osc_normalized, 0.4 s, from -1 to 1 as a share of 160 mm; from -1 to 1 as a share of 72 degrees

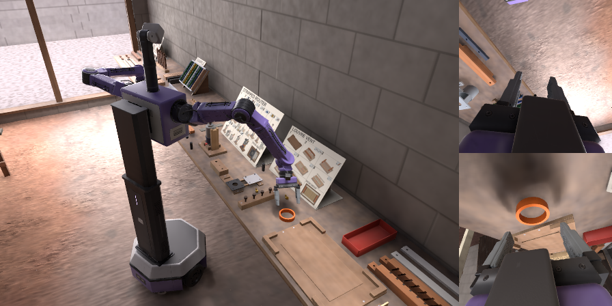R 197 -759 80, -36 -38 -85, 74 -67 -1, 94. L 330 500 252, 0 0 -100, -43 90 0, 52. Base. Camera -938 -1329 1131, 66 54 -52, 63 -77 -1

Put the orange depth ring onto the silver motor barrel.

[-0.011, -0.013, -0.065, -0.002, 0.002, -0.005, -1.00, 0.000, 0.000, 0.000, 0.000, 0.000, 0.000, -0.10, 0.000, 0.000, 0.000]
